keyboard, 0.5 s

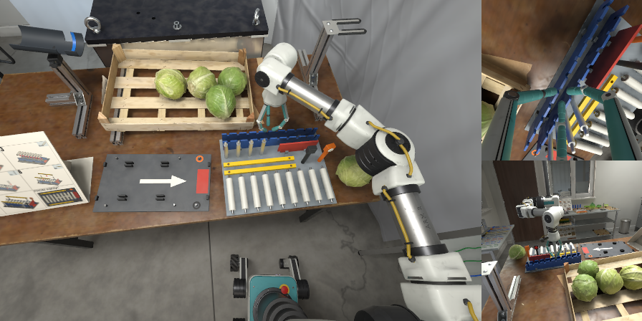R 135 768 495, 2 99 -14, 12 -14 -98, 22, tips 0 -17 199, 15 9 199, -15 9 199. Base. Camera 868, 3 91 41, 100 -3 0

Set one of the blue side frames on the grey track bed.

> f38 s1 x7 thumb 0 4 0 index -4 -2 0 middle 3 -1 0
